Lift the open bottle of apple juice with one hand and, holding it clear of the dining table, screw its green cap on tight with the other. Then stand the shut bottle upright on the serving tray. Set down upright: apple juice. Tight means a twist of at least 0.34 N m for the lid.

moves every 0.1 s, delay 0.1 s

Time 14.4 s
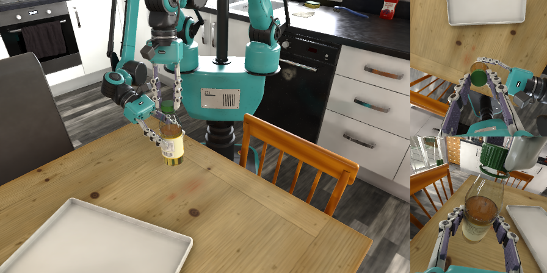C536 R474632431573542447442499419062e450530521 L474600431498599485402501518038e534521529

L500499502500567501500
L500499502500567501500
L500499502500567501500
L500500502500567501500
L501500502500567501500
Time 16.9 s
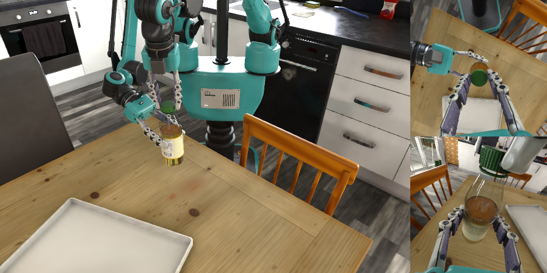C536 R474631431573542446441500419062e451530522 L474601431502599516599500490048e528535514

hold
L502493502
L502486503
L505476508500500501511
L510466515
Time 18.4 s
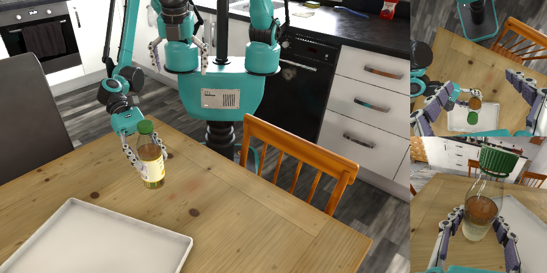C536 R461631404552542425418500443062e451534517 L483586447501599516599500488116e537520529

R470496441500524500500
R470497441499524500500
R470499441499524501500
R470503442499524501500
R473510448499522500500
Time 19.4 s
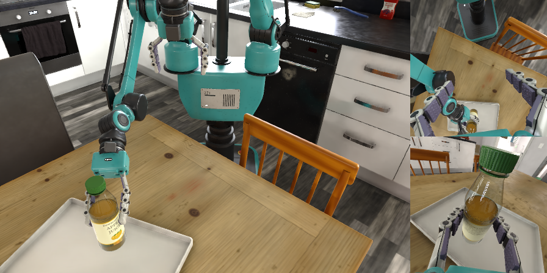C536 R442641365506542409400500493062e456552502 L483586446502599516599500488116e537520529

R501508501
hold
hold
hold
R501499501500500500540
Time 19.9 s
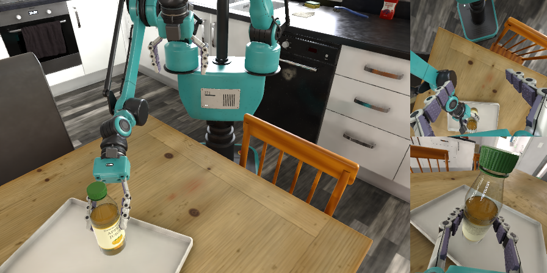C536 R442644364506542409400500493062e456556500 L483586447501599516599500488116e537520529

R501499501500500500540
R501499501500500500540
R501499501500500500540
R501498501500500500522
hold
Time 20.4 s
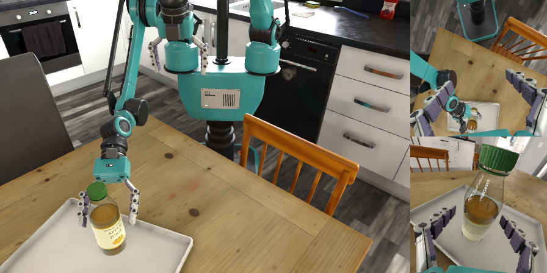C536 R442645364506542409400500493102e456556500 L483586447502599516599500488116e537520529

hold
hold
R500496504
R500493510
R500489521
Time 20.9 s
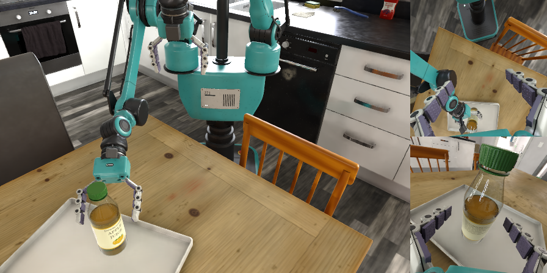C536 R442644365506542409400500493116e456556500 L483586447502599516599500488116e537520529

R500483533
R499479541
R499478545
R499480541
R500484532
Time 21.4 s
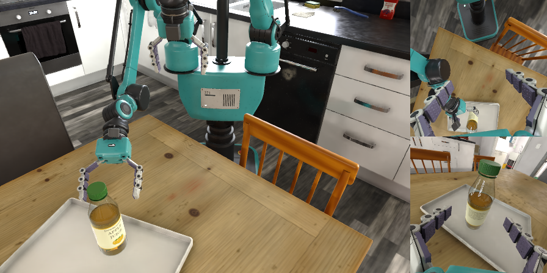C536 R441638379506542409400500493116e455545507 L483586447501599516599500488116e537520529

R500488521
hold
R501496505
hold
hold
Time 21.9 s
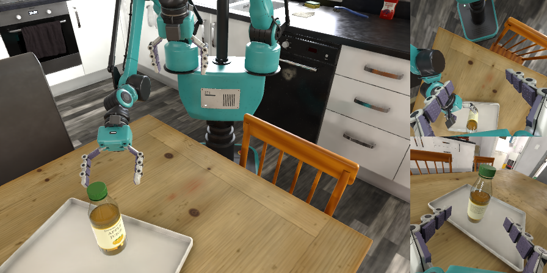C536 R440635386506542409400500493116e455539511 L483586447502599516599500488116e537520529

hold
hold
hold
hold
hold
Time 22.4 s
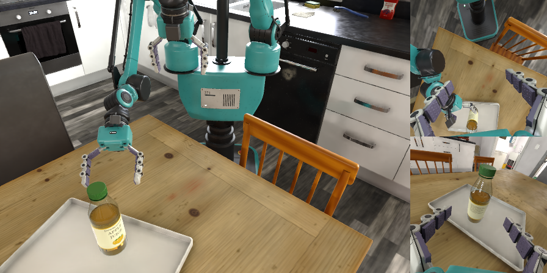C536 R440635386506542409400500493116e455539511 L483586447502599516599500488116e537520529

hold
hold
hold
hold
hold
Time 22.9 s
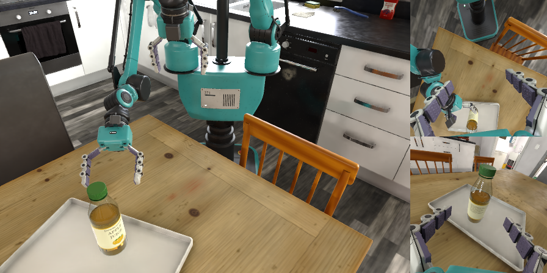C536 R440635386506542409400500493116e455539511 L483586447502599516599500488116e537520529

done
